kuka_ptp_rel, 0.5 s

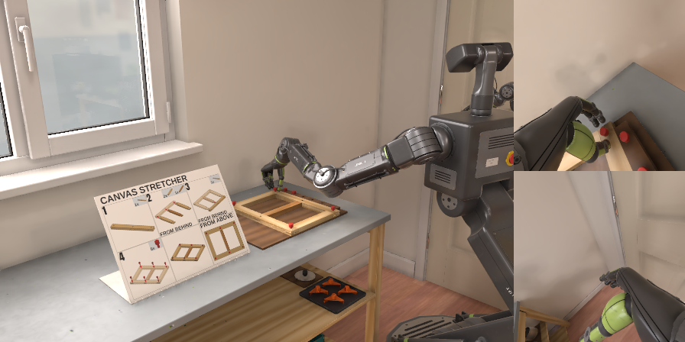R joints 10 61 32 124 78 -89 81, 420 -353 288, 35 71 -61, 80 -57 -21, 96, tips 15 -12 123, 21 106 124, 4 106 125, -13 107 122, -28 104 102. L joints 52 36 -28 63 32 -70 22, 651 403 46, 0 0 -100, -96 -28 0, 30, tips 15 -24 124, 24 -69 125, 7 -69 125, -10 -41 60, -22 -40 54. Torso joints 294. Base. Camera -1043 1278 712, 86 -41 -30, -43 -90 -2

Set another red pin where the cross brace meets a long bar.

R: PTP_REL {A1 0.10, A2 0.11, A3 -0.01, A4 -0.02, A5 0.09, A6 -0.04, A7 0.07}
L: PTP_REL {A1 -2.87, A2 3.68, A3 -0.51, A4 14.11, A5 0.82, A6 -8.01, A7 6.99}
L: GRIP(26.9)
L: SET_middle({middle_x -0.1, middle_y 1.0, middle_z 0.0})
L: SET_ring({ring_x 0.1, ring_y 0.8, ring_z 5.7})
L: SET_little({little_x 0.8, little_y 1.1, little_z 4.0})
